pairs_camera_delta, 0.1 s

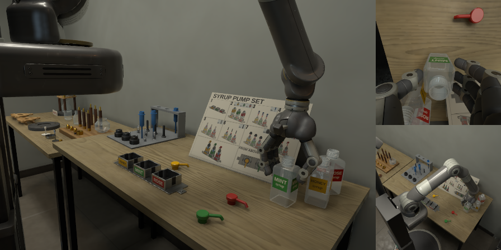R 282 130 717, -4 97 25, -66 -21 72, 61, tips 0 -43 176, 30 41 178, 0 41 178, -30 41 178. Base. Camera 381, 3 -97 -23

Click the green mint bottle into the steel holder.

grip=-10 thumb thumb_x=+0 thumb_y=+8 thumb_z=-1 index index_x=+0 index_y=-4 index_z=-1 middle middle_x=+0 middle_y=-4 middle_z=-1 ring ring_x=+0 ring_y=-4 ring_z=-1
